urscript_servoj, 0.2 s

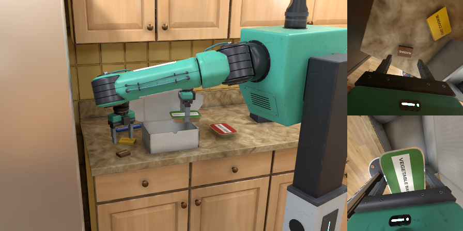R joints 72 4 -86 87 71 -91 17, 524 112 158, 0 0 -100, 91 -41 0, 102. L joints 68 58 -88 90 78 -73 39, 593 400 83, 0 -1 -100, 10 -100 1, 73. Torso joints 841. Base. Camera -719 1013 710, 78 -53 -34, -56 -83 1
servoj([1.2521, 0.0632, -1.5089, 1.5169, 1.2452, -1.5856, 0.2956]) # right
rq_move(18) # right
servoj([1.1857, 1.0121, -1.5392, 1.5703, 1.3629, -1.2663, 0.6813]) # left
rq_move(86) # left
set_torso([0.841])
set_base([0.000, 0.000, 0.0000])

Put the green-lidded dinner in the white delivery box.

servoj([1.2753, -0.0329, -1.5148, 1.4035, 1.2578, -1.5718, 0.1719]) # right
rq_move(24) # right
servoj([1.1874, 1.0127, -1.5388, 1.5733, 1.3629, -1.2685, 0.6836]) # left
set_base([0.000, 0.000, 0.0005])
